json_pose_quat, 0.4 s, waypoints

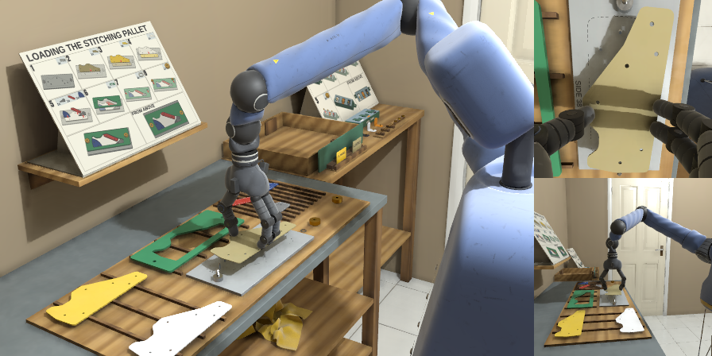R 691 -250 82, -1 1 -100, -100 6 2, 71, tips 0 -47 176, 15 47 178, -15 46 178. Base. Camera -132 906 826, 51 -77 -39, -84 -54 -3
{"arm": {"position": [0.691, -0.250, 0.082], "rotation": [0.001, 0.686, -0.728, -0.010], "gripper": 0.071, "thumb": [0.000, -0.047, 0.176], "index": [0.015, 0.047, 0.178], "middle": [-0.015, 0.046, 0.178]}, "base": [0.000, 0.000, 0.000]}

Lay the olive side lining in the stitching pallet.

{"arm": {"position": [0.692, -0.263, 0.089], "rotation": [0.004, 0.462, -0.887, -0.005], "gripper": 0.056, "thumb": [0.000, -0.032, 0.174], "index": [0.015, 0.035, 0.177], "middle": [-0.015, 0.034, 0.177]}}
